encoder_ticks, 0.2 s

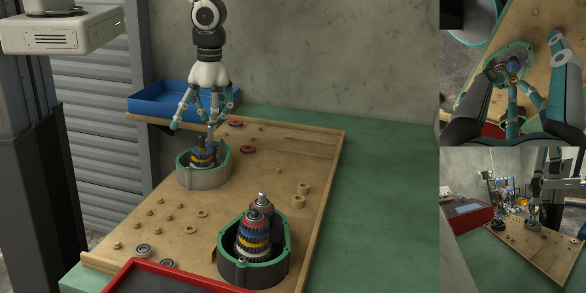R joints 10 32 129 -1 19 26, 443 -71 159, 0 0 -100, 81 -58 0, 18, tips 0 -16 147, 89 -29 145, 11 14 146, -10 13 147, -97 -31 142. Torso joints 837. Base. Camera 527 -1002 527, -6 90 -43, 100 6 0
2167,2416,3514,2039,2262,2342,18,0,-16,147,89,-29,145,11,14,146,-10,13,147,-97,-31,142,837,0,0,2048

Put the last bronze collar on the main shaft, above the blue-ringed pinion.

2168,2428,3513,2039,2251,2341,3,0,-9,143,89,-29,145,7,10,144,-6,9,144,-96,-31,142,837,0,0,2048
